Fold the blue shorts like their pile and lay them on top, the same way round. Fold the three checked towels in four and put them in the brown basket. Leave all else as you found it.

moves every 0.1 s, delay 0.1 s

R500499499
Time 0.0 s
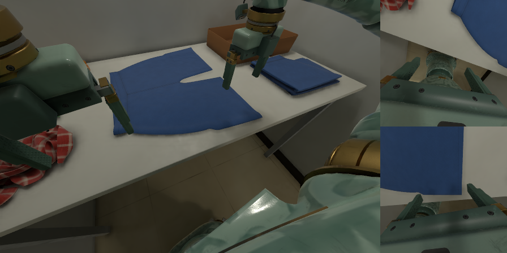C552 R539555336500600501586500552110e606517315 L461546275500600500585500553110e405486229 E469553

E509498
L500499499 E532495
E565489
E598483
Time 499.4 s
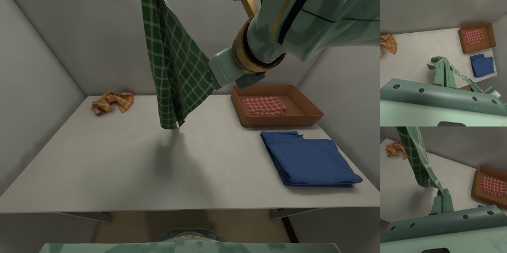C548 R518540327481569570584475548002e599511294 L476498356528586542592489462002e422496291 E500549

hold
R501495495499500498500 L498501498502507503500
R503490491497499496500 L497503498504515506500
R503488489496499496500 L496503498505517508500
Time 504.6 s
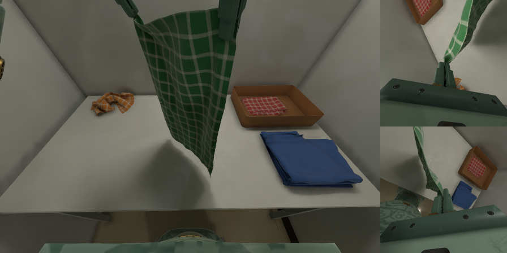C548 R515513309512591539565463566002e578479278 L465513352531588536443547432002e413517298 E500549

hold
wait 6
R501503498 L499501500
R502507497499499500500 L498502501500501500500
R502509497 L497503502
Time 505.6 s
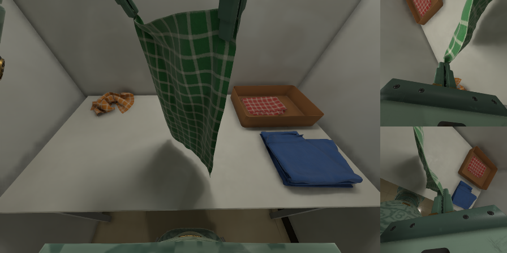C548 R515513309512591539565463566002e578479278 L465514352531588536443547432002e413518298 E500549

R502509498499500499500 L497503502
R502509497499500499500 L498503501
R502508497 L498502501
hold
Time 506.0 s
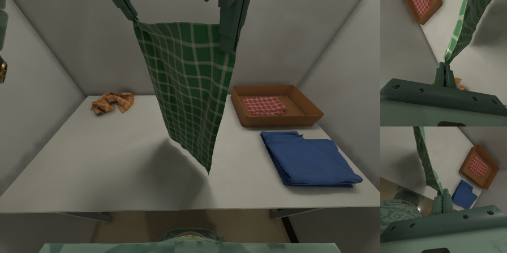C548 R516517308513592538565463567002e580480280 L464515353531588535443547433002e412519299 E500549

R501501499
hold
hold
hold
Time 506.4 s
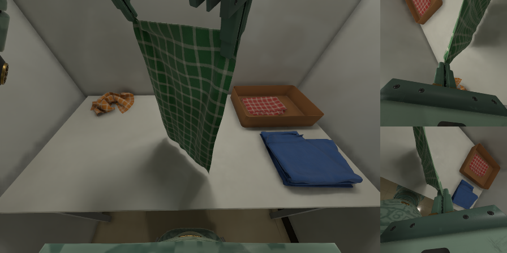C548 R517518308513592538565463567002e580481280 L463515354531588535443547433002e412519299 E500549

hold
hold
hold
hold
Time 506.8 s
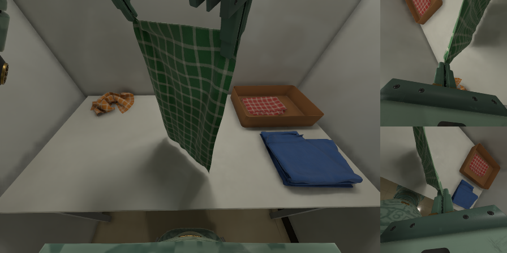C548 R517518308513592538565463567002e580481280 L463515354531588535443547433002e412519299 E500549

hold
hold
hold
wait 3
R500507499 L500507499501500501500
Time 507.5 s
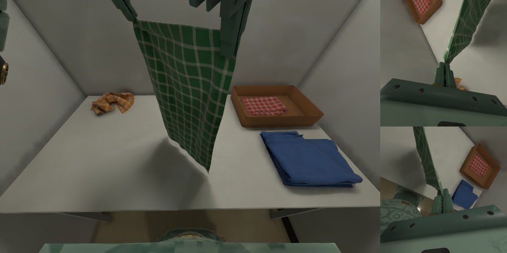C548 R517518308513592538565463567002e580481280 L464515354531588535443547433002e412519299 E500549

R500513500 L500513500
R501516501500500499500 L501516501
R502515503 L503515501
R504515504501500499500 L505515504501500499500
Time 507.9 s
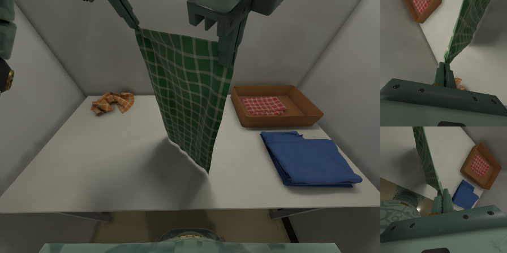C548 R517523308513592538564463567002e581482282 L464520354530588536442547433002e411523299 E500549

R507515506 L507514507
R509515509501500499500 L508515509501500499500
R510515511501500499500 L509515511501500499500
R510516511501500498500 L511516511502500499500
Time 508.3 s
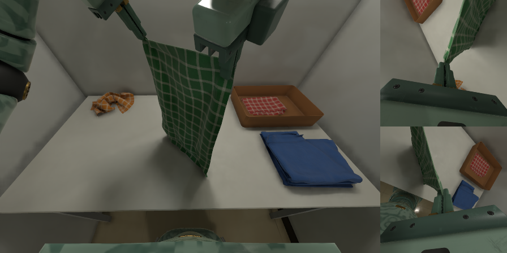C548 R519530311515591539564462566002e583486285 L466527357531588537443548434002e412529301 E500549

R511515511501500498500 L511516512502500499500
R512516512501500498500 L512516513502500499500
R513517513501500498500 L512517514502500499500
R513518514501500498500 L513518514502500498500
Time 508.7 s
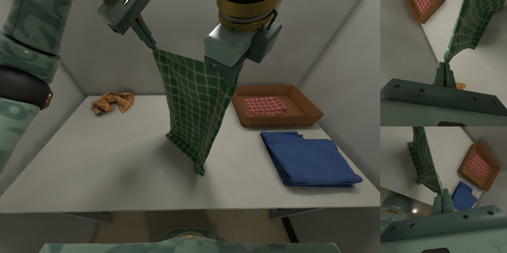C548 R524537317517590540563459566002e586491288 L471534362532586539443551435002e417536303 E500549

R513519514501500498500 L513518514502500498500
R513519514501500498500 L513519515502499498500
R514520515501500498500 L514519515
R514520515501500498500e509522509 L514520515502500499500
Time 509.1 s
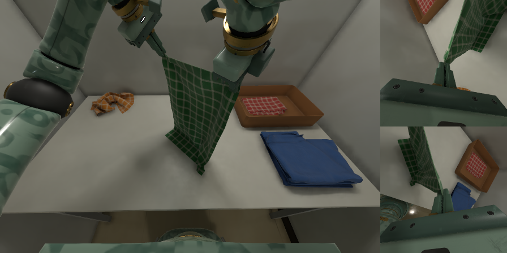C548 R529545323520589541562457565002e590498291 L476542369534584541445554436002e422543304 E500549

R514520515501500498500e509522508 L514520515503500498500
R513520515501500498500 L514520515
R513520514501500498500 L513519515502500498500
R513520514502500498500 L513519514502500498500
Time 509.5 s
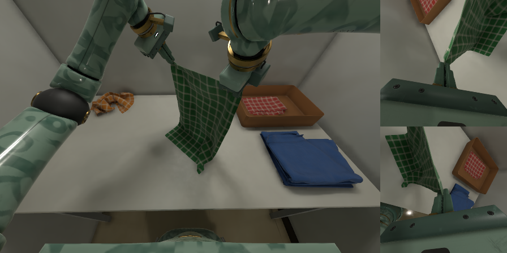C548 R535554330522588541561454565002e594506294 L482551375536583543446556437002e429549305 E500549

R513519514502500498500 L513519514502500498500
R512518513501500498500 L512518514502500499500
R512518513501500498500 L512518513502500499500
R511517513501500498500 L511517512502500499500
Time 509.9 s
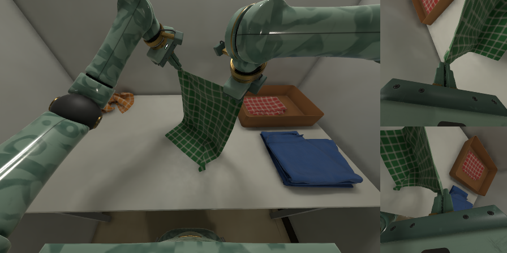C548 R541562336525587543560452564002e597514296 L488559382538581545447559439002e434552305 E500549

R511516512 L511516512502500498500
R510515511500500499500 L510515512502500498500
R510515510501500498500 L510514511502499499500
R509514510 L509513510502499499500
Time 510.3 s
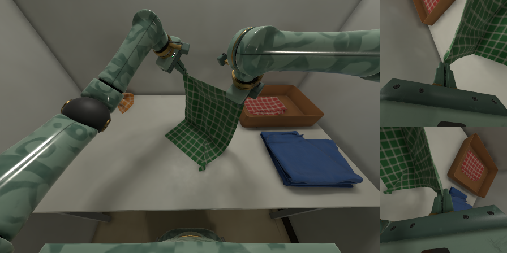C548 R545570342527586543559450563002e599521297 L492567388540579547448561440002e438554305 E500549

R508513509 L509513509
R508512509500500499500 L508513509501500499500
R508511508501500498500 L508511508502500499500
R507511508 L507511508502500499500
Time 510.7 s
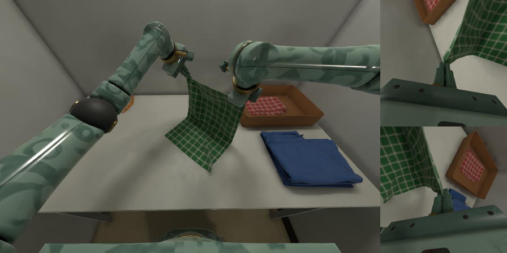C548 R549576347529585543558449563002e601526297 L496573392540578548449563441002e443555305 E500549

R506510507e503513500 L506510507
R504506504 L504506504
R502502501 L502501501
hold
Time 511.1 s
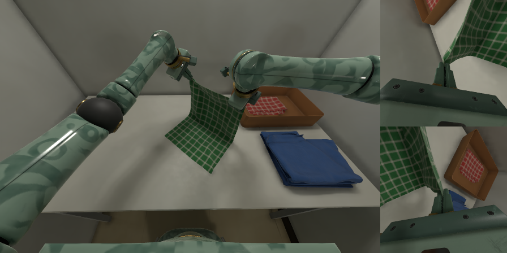C548 R552580350530585544558447562002e602531297 L498577395541577549450564442002e446554305 E500549

R500499499500500499500
hold
hold
hold
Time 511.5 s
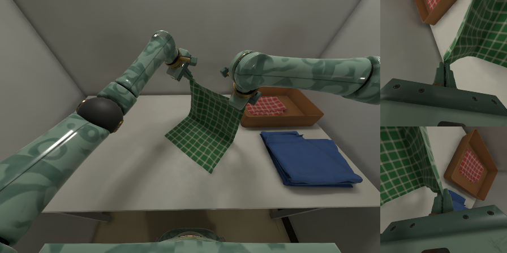C548 R552580350530585544557447562002e602530297 L499577395541577549450564442002e446554305 E500549

hold
hold
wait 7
R497504495 L497504495
R494508491 L494509491
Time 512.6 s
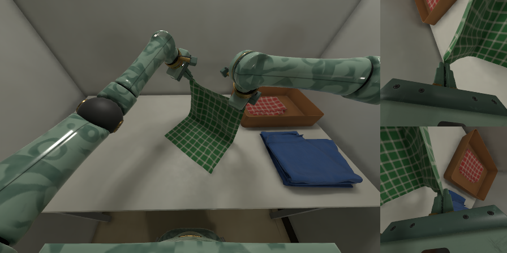C548 R552580350530585544558447562002e602530297 L499577395541577549450564442002e446554305 E500549

R492511490 L492512490
R493511490 L493512489
R493512489501500500500 L493513489499500500500
R492512488 L493513488
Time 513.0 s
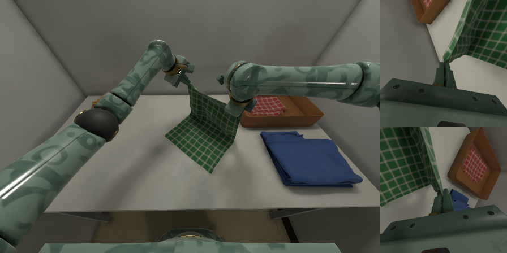C548 R549585346530584544557447562002e601532298 L496583391541577549450564442002e441562303 E500549

R491513487 L491514487
R491514487 L490516486499500500500
R490515486 L490517486
R490517485 L490517485499500500500
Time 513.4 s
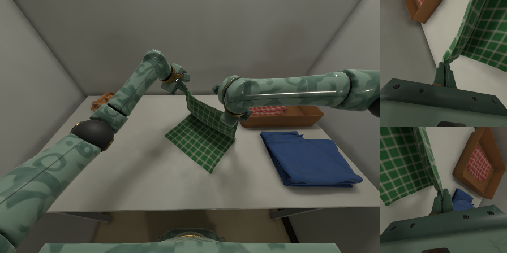C548 R545591340530584545558446562002e598534300 L492589385541577549450563441002e435569300 E500549

R490518485500500499500 L489518484
R488518484 L488519484
R488518483 L487520484499500501500
R487519482500500499500 L487521483
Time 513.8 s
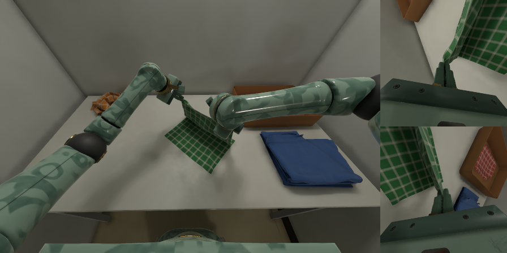C548 R541599334531584545557446561002e594536302 L487597379541578548450563441002e429577296 E500549

R488520483 L488521482499500501500
R488520483 L487521483
R488520483 L487521483499500500500
R487520483500500499500 L488521483499501501500
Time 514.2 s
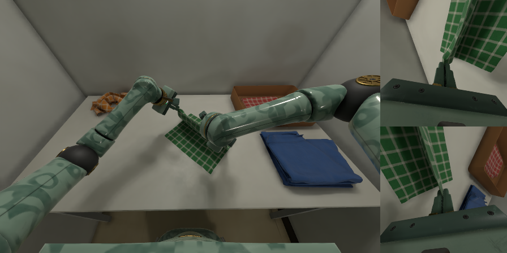C548 R535608327532583545557445561002e587540304 L482606371540579547449562440002e422584290 E500549

R488519483e482514505 L488520484499501501500
R489519483501500499500e483515504 L488521484498500501500
R490519484 L489520485
R489517486 L490519486499500501500
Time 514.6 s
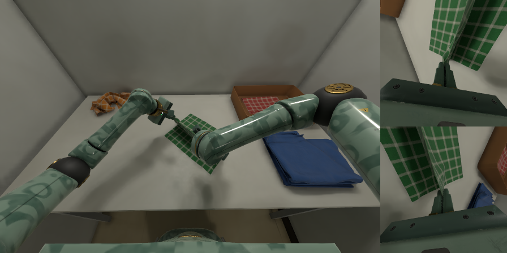C548 R530616320533582546556444561002e580546306 L477615364539580545448560439002e416589283 E500549

R490517486 L490519487499500501500
R491515488 L492518489499500501500
R493515489 L492517490499500501500
R493514490501500499500 L493516491
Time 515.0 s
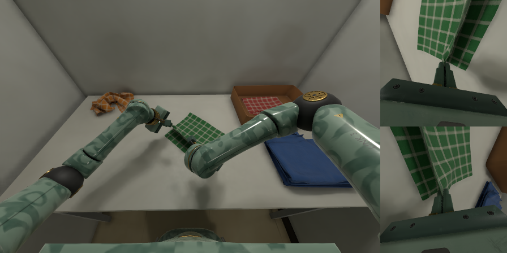C548 R526624315533582546556444561002e573551307 L473623359538581544447558438002e412592277 E500549

R494513491 L494515492
R495513492 L494514493
R495512493 L495515493
R496511494 L496513494
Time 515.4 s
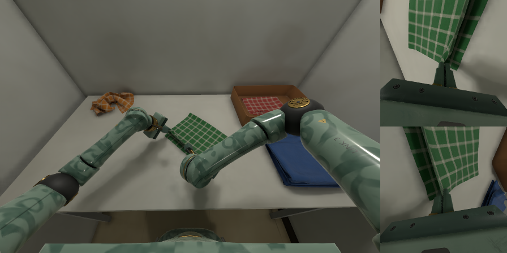C548 R524630311534582547555442560002e568555307 L470630356538582544447558438002e410595273 E500549

R498506496 L497508496
R499502498 L499502499
hold
hold
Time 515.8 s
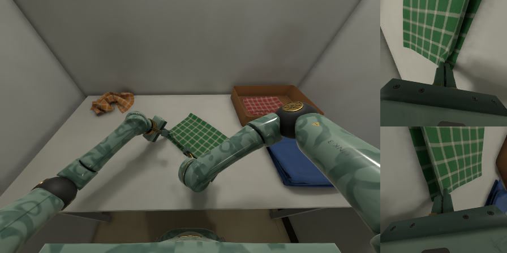C548 R523632310534582547556443560002e566557306 L470633355538582544447558438002e409596271 E500549

R500499499500500500514 L500500500500500500514
hold
hold
hold
